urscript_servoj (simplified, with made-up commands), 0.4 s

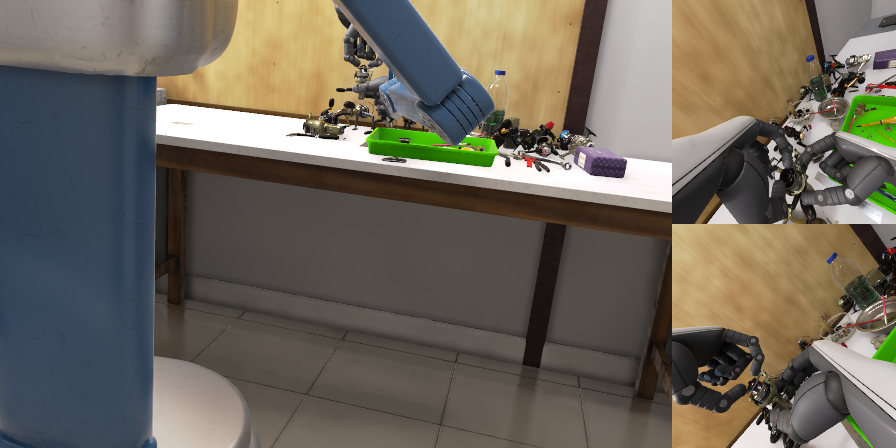R joints 28 41 -37 90 16 -11 122, 901 -222 893, 51 85 -11, 85 -52 -9, 23, tips 20 43 176, 33 87 178, 9 88 177, -15 61 79, -31 59 72. L joints 84 -4 -83 46 73 -59 25, 916 -209 951, -13 -5 -99, -88 47 9, 1, tips 11 -50 155, 39 -79 157, 9 -64 107, -14 -58 95, -30 -56 85. Torso joints 348. Camera -987 -666 1040, 93 24 -28, 27 -96 8
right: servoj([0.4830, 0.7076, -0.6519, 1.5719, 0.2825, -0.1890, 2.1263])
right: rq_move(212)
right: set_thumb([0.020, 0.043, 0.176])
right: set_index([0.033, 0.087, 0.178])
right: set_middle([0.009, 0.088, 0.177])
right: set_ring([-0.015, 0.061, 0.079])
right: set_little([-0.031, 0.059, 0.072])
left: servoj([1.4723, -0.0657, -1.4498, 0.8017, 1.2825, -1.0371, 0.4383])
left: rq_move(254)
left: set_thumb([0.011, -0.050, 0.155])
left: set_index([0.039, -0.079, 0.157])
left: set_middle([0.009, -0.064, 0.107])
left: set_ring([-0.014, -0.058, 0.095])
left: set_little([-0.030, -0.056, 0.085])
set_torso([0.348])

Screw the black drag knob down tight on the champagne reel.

right: servoj([0.4811, 0.7067, -0.6500, 1.5715, 0.2804, -0.1867, 2.1255])
right: rq_move(241)
right: set_thumb([0.025, 0.077, 0.164])
right: set_index([0.030, 0.066, 0.170])
right: set_middle([0.008, 0.072, 0.170])
right: set_little([-0.030, 0.059, 0.072])
left: rq_move(233)
left: set_thumb([0.025, -0.042, 0.155])
left: set_index([0.024, -0.087, 0.157])
left: set_middle([0.008, -0.063, 0.106])
